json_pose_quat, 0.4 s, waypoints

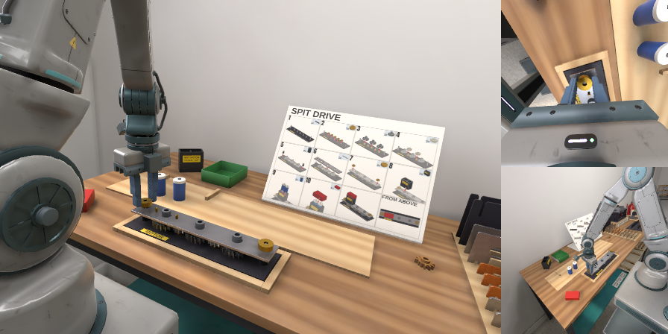R 393 148 915, 1 0 -100, 98 -21 0, 28. Base. Camera -69 -311 1220, 87 38 -32, 43 -90 9
{"arm": {"position": [0.393, 0.148, 0.915], "rotation": [0.001, 0.778, 0.628, 0.002], "gripper": 0.028}, "base": [0.000, 0.000, 0.000]}

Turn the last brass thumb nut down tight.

{"arm": {"position": [0.391, 0.147, 0.915], "rotation": [0.002, 0.972, 0.235, 0.003], "gripper": 0.019}}
